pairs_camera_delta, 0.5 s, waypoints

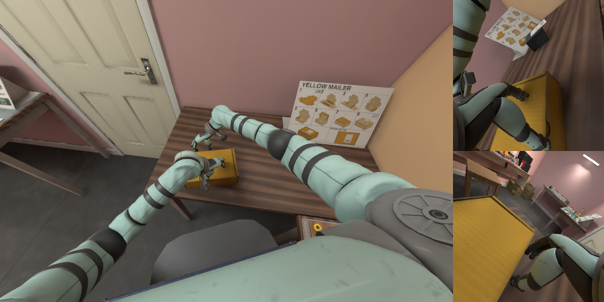R -113 -4 730, 0 69 72, -99 8 -7, 45, tips 15 10 104, 18 68 105, 4 68 105. L -47 92 635, -3 56 83, -68 59 -43, 81, tips 11 5 103, 19 -88 105, 3 -90 105. Base. Head -14 52. Camera 1453, 1 -58 -82

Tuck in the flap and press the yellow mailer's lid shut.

R: position x=+0 y=+0 z=+0 grip=-1 thumb thumb_x=-2 thumb_y=+0 thumb_z=+0 index index_x=+0 index_y=+0 index_z=+0 middle middle_x=+0 middle_y=-1 middle_z=+0 | L: position x=+0 y=+1 z=+0 rotation rx=-0.4 ry=-0.2 rz=+0.2 thumb thumb_x=+1 thumb_y=+5 thumb_z=+1 index index_x=-1 index_y=-1 index_z=-1 middle middle_x=+1 middle_y=+1 middle_z=+0 | base forward=+0 left=+0 turn_left=+0.0
